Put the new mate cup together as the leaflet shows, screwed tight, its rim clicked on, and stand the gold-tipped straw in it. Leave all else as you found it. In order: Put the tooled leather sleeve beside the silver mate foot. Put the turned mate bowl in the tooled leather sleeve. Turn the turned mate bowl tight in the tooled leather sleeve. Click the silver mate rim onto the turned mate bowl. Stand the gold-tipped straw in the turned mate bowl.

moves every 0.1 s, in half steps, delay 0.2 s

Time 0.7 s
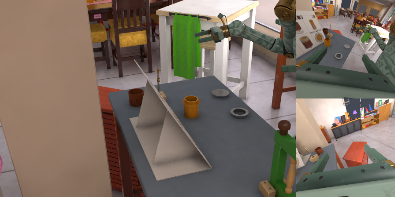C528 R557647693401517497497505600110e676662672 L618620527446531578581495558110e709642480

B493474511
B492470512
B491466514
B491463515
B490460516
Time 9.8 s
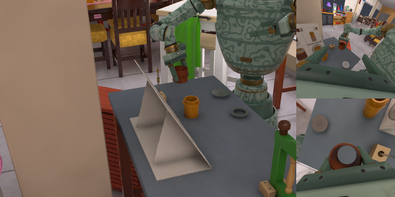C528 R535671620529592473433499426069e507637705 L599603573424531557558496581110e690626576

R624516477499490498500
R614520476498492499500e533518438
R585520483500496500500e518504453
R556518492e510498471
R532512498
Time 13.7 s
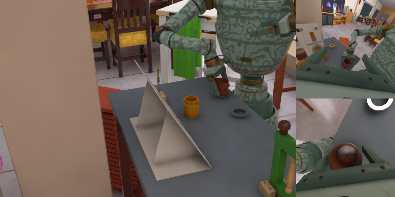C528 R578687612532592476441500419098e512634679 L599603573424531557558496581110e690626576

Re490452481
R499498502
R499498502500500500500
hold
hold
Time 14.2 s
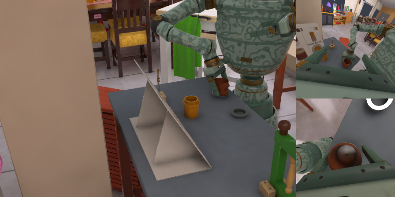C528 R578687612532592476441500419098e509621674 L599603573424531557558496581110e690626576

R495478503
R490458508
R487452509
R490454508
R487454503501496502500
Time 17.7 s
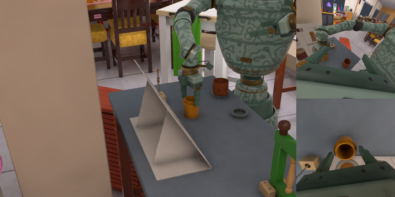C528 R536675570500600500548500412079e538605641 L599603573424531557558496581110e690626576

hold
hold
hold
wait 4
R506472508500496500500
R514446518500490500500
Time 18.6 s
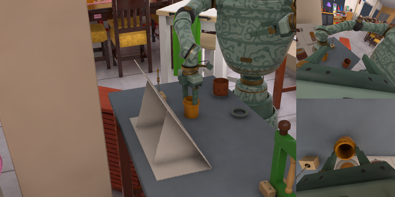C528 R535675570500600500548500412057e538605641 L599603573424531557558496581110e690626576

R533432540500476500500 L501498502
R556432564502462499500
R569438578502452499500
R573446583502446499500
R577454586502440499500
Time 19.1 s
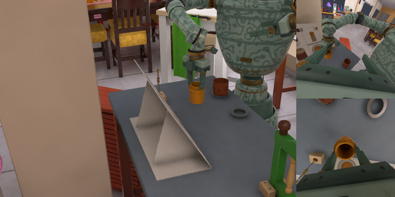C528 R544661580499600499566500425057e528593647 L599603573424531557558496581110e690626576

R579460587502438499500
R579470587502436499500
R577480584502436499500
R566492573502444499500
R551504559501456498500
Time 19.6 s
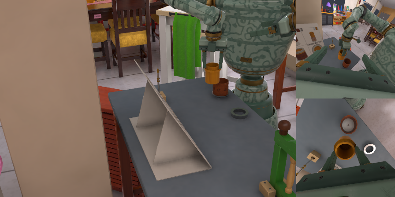C528 R565651602500600499596500473057e520581657 L599603573424531557558496581110e690626576

R534510538501470498500
R517512521502484501500
R506510508502494501500
R503506503
hold
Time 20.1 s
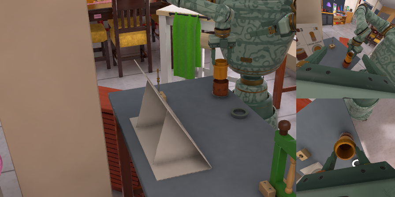C528 R575653614500600500600500503057e520579657 L599603573424531557558496581110e690626576

hold
hold
R503508497499500487500
R504516493500500477500
R495518495500500475500
R490512499499500479500
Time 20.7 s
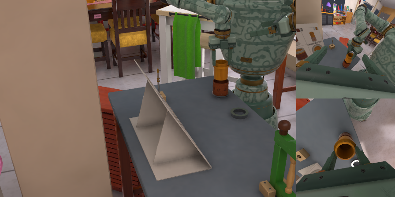C528 R576654613504600500600496503057e519582657 L599603573424531557558496581110e690626576

R489506501
R491502502
R492500500500500500500
R492500500
R498500501500500508500
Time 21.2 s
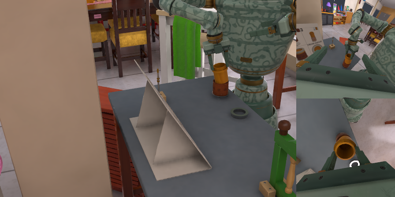C528 R574657613518598500598482503057e513588662 L599603573424531557558496581110e690626576

R505500503499500518500
R510500501498500522500
R510502501499500520500
R510506503500500515500
R508508502500500506500
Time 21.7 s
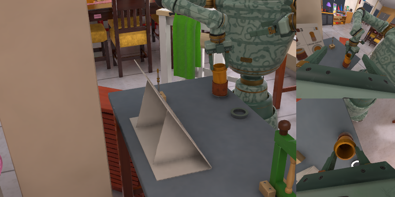C528 R574658613507600499600493503057e517585659 L599603573424531557558496581110e690626576

R504504501499500502500
R502500501
hold
hold
hold
R504518501
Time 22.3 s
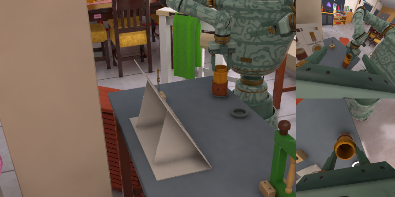C528 R575659613500600499600500503057e520584655 L599603573424531557558496581110e690626576

R508538500
R506542500
R502540501
R499530502
R499520502500508500500
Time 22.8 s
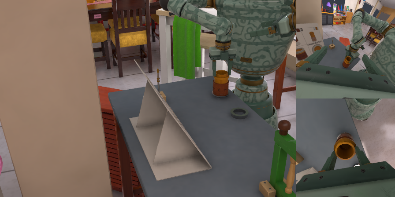C528 R576667612500600500600500503057e521588654 L599603573424531557558496581110e690626576

R499510502499550502500
R498508501499594502500
R496508501500614500500e487536509
R498506501500618500500
R497506503500618500500
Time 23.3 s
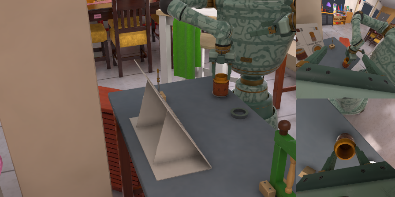C528 R576670613499600499590500457057e521592653 L599603573424531557558496581110e690626576

R499506504500618500500
R499506504502618501500
R501506504501618502500
R501508504499616502500e496542507
R503506505499616502500
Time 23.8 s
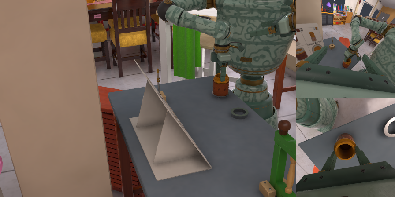C528 R575670613500600501501501400057e519600655 L599603573424531557558496581110e690626576

R503506503499618502500
R503506503500618500500
R503506503500618500500
R504506501502620501500
R504506501502618501500e509548506
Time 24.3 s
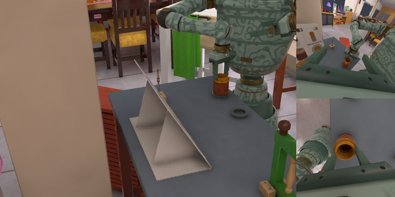C528 R576671615500600500411500454057e518609657 L599602573424531557558496581110e690626576

R504506499502618501500
R504506499500618500500
R504506499500618500500e507530504
R505506497500618500500e504514501
R503506497502618501500e505506497
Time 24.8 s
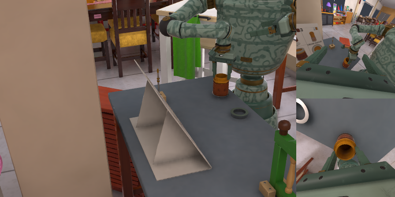C528 R577671614500600500420500560056e520620659 L599603573424531557558496581110e690626576

R503506497502618501500e505504497
R501506496502618501500e504504499
R501506496502618501500e504506499
R501506496502618501500
R499506498502618501500
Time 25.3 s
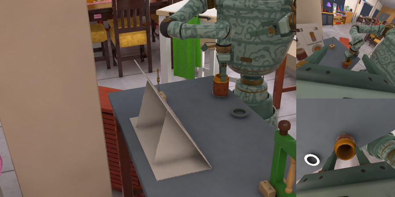C528 R577671613501600499519501598056e520621659 L599602573424531557558496581110e690626576

R499506498500610500500
R501506498500570500500
hold
hold
hold
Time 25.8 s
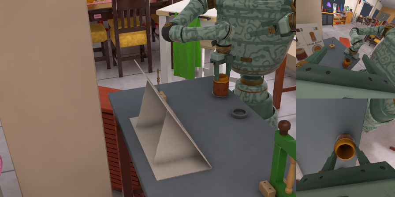C528 R577671613500600499587501550056e522627659 L599602573424531557558496581110e690626576

R500498500500500500500
hold
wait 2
R500500500500500500524
hold
hold
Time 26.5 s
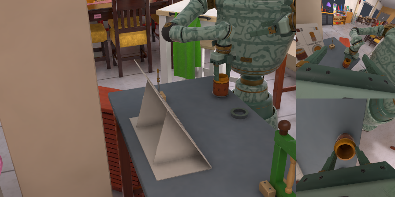C528 R577671613500600500587500550056e523627659 L599602573424531557558496581110e690626576

hold
hold
hold
hold
hold
R501500502498482499500
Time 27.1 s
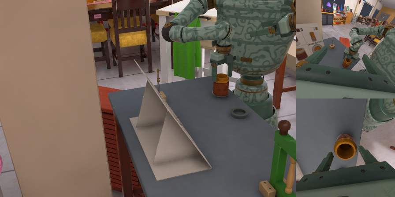C528 R577671612500600500587500550080e523627659 L599603573424531557558496581110e690626576

R501500504499438498500
R498498506501402498500
R497494505501390498500
R497494503501386498500
R499496504501386498500
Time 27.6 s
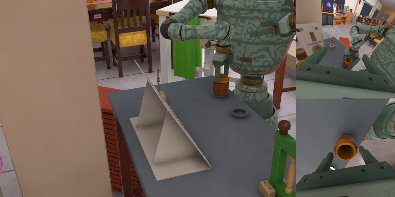C528 R576671613500600500550500587080e521624659 L599603573424531557558496581110e690626576

R499498502499386498500
R499498502499388498500
R500498500498386499500
R500498500500386500500
R501500502501386498500
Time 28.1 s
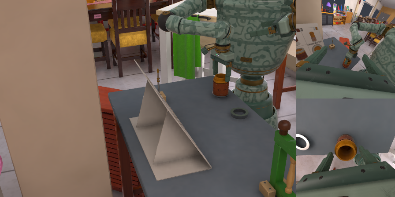C528 R576670614501600500447500584080e518613658 L599603573424531557558496581110e690626576

R499500502501388498500
R499498502499388498500
R500498500499388498500
R500498500498386499500
R500498500500386500500
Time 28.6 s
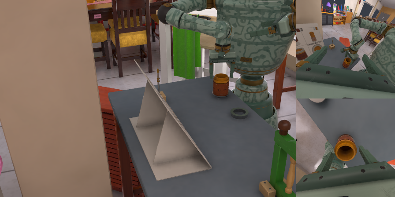C528 R576670614500600501400500492080e519603656 L599603573424531557558496581110e690626576

R500498500501386498500
R500498500501386498500
R499500502499386498500
R499500502499386498500
R500498500501388498500
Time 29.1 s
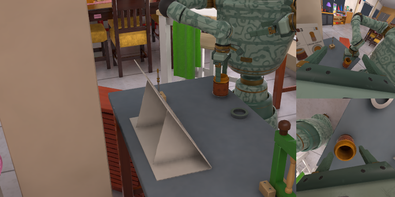C528 R576670613499600500461500408080e520595654 L599603573424531557558496581110e690626576

R500498500500388500500
R500498500500404500464
R501500502500448500500
hold
R500500500
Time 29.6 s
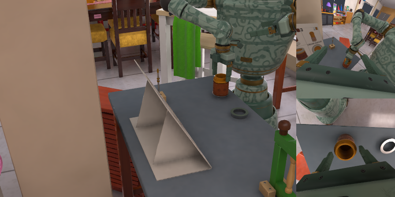C528 R576670613499600500554500416065e522589653 L599603573424531557558496581110e690626576

R500502500500520500500
R500506500500564500500
R500508500500602500500
R500510500502616501500
R502510501502620501500e490540506
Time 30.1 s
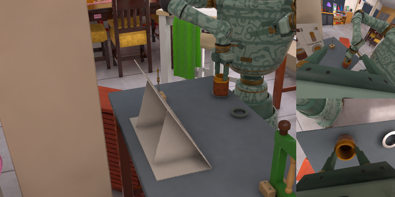C528 R576670614499600500527500404056e521589653 L599602573424531557558496581110e690626576

R502510501499618502500
R502510501500618500500
R500510500500618500500
R501510498500620500500
R501510498502618501500
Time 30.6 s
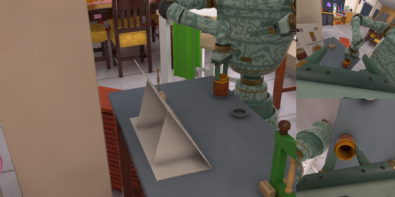C528 R576670614500600500425500434056e520597654 L599603573424531557558496581110e690626576

R501510498502620501500
R500510500500620500500
R500510500500618500500
R501510498500620500500
R499510498499618502500
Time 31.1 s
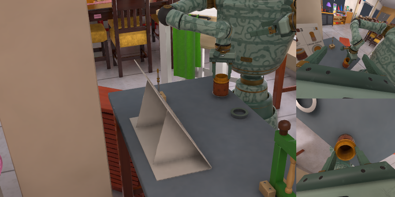C528 R576670614500600500408500538056e519605656 L599602573424531557558496581110e690626576

R498510499499620502500e504548509
R498510499502620501500
R498510499502620501500
R498510499502620501500
R500510500502618501500
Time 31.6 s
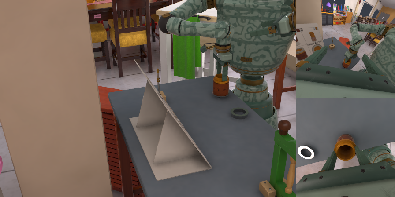C528 R576670614501600500494501600056e519616658 L599602573424531557558496581110e690626576

R500510500502618501500
R500508500502618501500
R500508500502602501500
R500508500502556501500
R499508502501518498500
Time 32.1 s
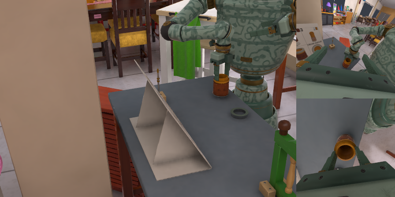C528 R576670613500600499586501552056e521626660 L599603573424531557558496581110e690626576

hold
hold
R500500500500500500500
hold
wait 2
R500500500500500500524
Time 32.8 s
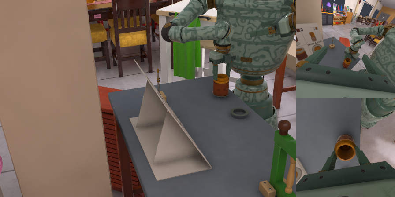C528 R576670613500600499592501538056e522628660 L599603573424531557558496581110e690626576

hold
hold
hold
R501500502500490500500
R499500502501446498500
R499502502501404498500
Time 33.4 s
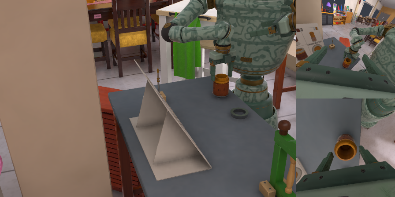C528 R576671613500600499592501538080e522628660 L599603573424531557558496581110e690626576

R499498502501386498500
R499494502500384500500
R500496500498384499500
R502498501499384498500
R500498500501384498500
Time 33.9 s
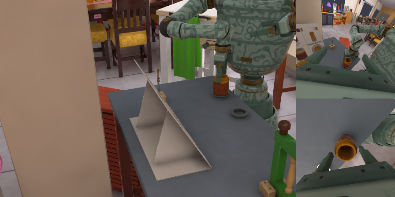C528 R576670613500600500534500594080e520620659 L599603573424531557558496581110e690626576

R499498502501384498500
R499498502501382498500
R500500500499384498500
R500500500499384498500
R499498502501384498500
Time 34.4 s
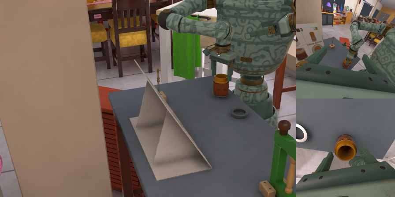C528 R576670614500600501430500572080e518609657 L599603573424531557558496581110e690626576

R499498502500384500500
R500498500499382498500
R500498500499384498500
R500498500499384498500
R502498501501384498500
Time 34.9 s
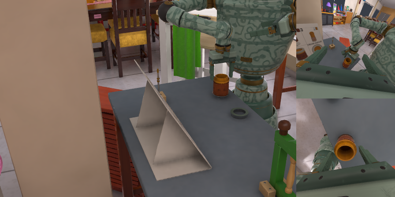C528 R576670613500600501405500469080e519600655 L599603573424531557558496581110e690626576

R500498500500384500500
R499500502498382499500
R499500502501384498500
R500498500501384498500
R500498500501396498464
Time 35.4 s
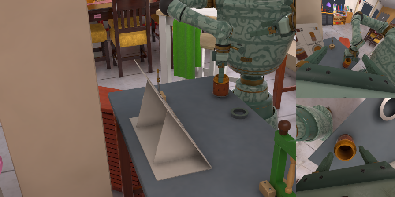C528 R576670613499600500486500401080e521592653 L599603573424531557558496581110e690626576

R499500502500438500500
hold
R500498500500498500500
R500500500500512500500
R501504502500554500500
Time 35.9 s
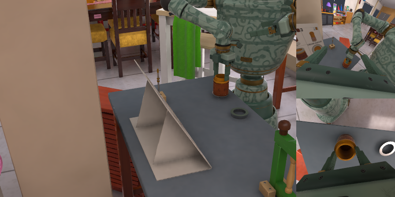C528 R576670613499600500555500417057e522588653 L599603573424531557558496581110e690626576

R501508502500598500500
R499508502500614500500
R502508501502616501500
R502508501501618502500e493540504
R502510501499620502500e492542506
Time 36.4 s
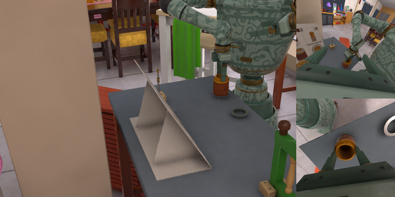C528 R576670614500600500498500400057e521592653 L599602573424531557558496581110e690626576

R500510500500618500500
R500508500500618500500
R500508500500618500500
R500508500500618500500
R500508500502620501500
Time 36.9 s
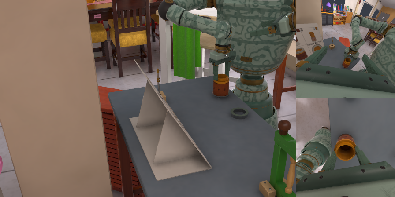C528 R576671614500600500409500458057e519600655 L599603573424531557558496581110e690626577

R501508498502618501500
R501508498501618502500
R498508499499618502500
R498508499499618502500
R498508499501618502500
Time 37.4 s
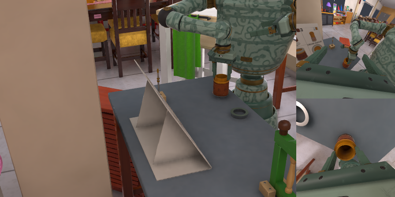C528 R576671614500600501422500563057e519609656 L599602573424531557558496581110e690626577

R498508499502618501500
R500508500502618501500
R499508502501618502500
R499508502501618502500e512548509
R499508502502618501500
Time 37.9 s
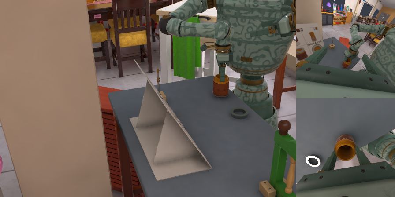C528 R576671613501600500522500598057e519619659 L599602573424531557558496581110e690626577

R499508502502606501500
R499508502502566501500
hold
R499508502500504500500
hold
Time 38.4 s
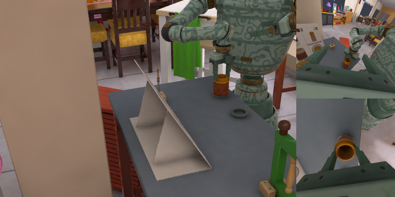C528 R576671613500600499591500541057e522628660 L599602573424531557558496581110e690626577

R500500500
hold
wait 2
R500500500500500500523
hold
hold
